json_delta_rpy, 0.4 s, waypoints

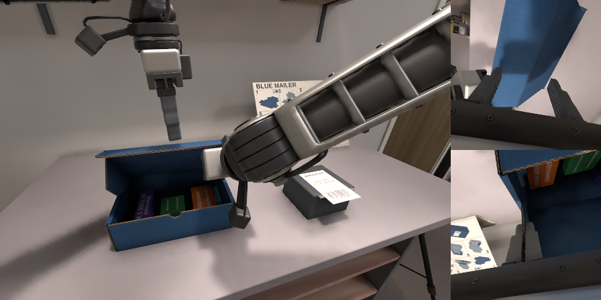R 473 -58 136, 80 9 -59, -12 99 -1, 2. L 463 40 240, 4 -4 -100, 98 21 4, 70. Base. Camera 131 -13 347, 89 -12 -44, -14 -99 0

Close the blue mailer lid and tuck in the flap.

{"right": {"position": {"x": 0.2, "y": 0.0, "z": 0.3}, "rotation": {"roll": 0.3, "pitch": -0.4, "yaw": 0.0}, "grip": 0.00}, "left": {"position": {"x": 4.7, "y": -23.1, "z": -19.9}, "rotation": {"roll": 2.0, "pitch": 2.5, "yaw": -5.1}}}
